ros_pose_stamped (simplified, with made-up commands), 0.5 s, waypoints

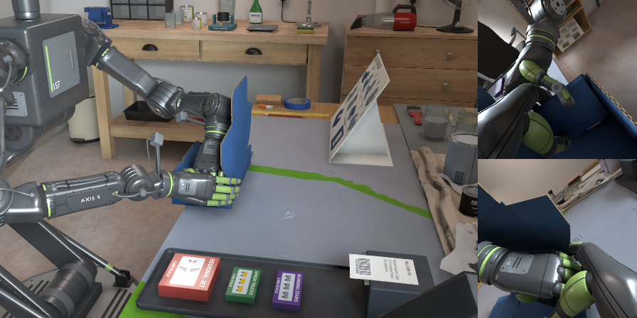R 513 -89 798, 15 94 -29, 98 -19 -9, 96, tips 15 -21 118, 21 114 119, 4 115 121, -12 115 117, -28 112 97. L 493 -88 752, 0 1 -100, 5 100 1, 43, tips 15 -17 124, 21 -75 125, 4 -76 125, -13 -73 122, -28 -76 109. Base. Camera 767 -1213 1324, -15 91 -38, 99 17 0
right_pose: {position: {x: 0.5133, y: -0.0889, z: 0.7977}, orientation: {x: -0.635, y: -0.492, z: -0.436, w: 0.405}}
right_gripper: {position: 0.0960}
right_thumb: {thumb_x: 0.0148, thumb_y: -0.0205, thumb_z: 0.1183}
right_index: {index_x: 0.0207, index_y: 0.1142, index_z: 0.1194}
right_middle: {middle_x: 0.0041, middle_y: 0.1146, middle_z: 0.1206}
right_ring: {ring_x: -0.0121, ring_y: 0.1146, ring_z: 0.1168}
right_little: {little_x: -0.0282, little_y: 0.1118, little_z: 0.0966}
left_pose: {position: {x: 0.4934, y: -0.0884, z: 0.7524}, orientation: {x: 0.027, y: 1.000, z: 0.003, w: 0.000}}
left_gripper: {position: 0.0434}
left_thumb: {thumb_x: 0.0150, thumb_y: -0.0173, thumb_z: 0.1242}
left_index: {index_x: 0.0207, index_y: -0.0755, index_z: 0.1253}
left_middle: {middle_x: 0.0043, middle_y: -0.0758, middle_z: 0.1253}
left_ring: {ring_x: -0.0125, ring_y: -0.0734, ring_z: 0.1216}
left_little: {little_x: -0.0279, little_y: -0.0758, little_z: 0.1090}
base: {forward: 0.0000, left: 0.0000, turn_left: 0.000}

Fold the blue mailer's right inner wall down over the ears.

right_pose: {position: {x: 0.5133, y: -0.0890, z: 0.7977}, orientation: {x: -0.635, y: -0.493, z: -0.436, w: 0.405}}
right_thumb: {thumb_x: 0.0147, thumb_y: -0.0206, thumb_z: 0.1182}
right_index: {index_x: 0.0210, index_y: 0.1131, index_z: 0.1202}
right_middle: {middle_x: 0.0042, middle_y: 0.1148, middle_z: 0.1202}
right_little: {little_x: -0.0282, little_y: 0.1119, little_z: 0.0965}
left_pose: {position: {x: 0.4927, y: -0.0926, z: 0.7526}, orientation: {x: 0.042, y: 0.999, z: 0.000, w: 0.003}}
left_gripper: {position: 0.0182}
left_thumb: {thumb_x: 0.0156, thumb_y: -0.0290, thumb_z: 0.1230}
left_index: {index_x: 0.0207, index_y: -0.0687, index_z: 0.1243}
left_middle: {middle_x: 0.0043, middle_y: -0.0707, middle_z: 0.1243}
left_ring: {ring_x: -0.0125, ring_y: -0.0674, ring_z: 0.1216}
left_little: {little_x: -0.0279, little_y: -0.0702, little_z: 0.1090}
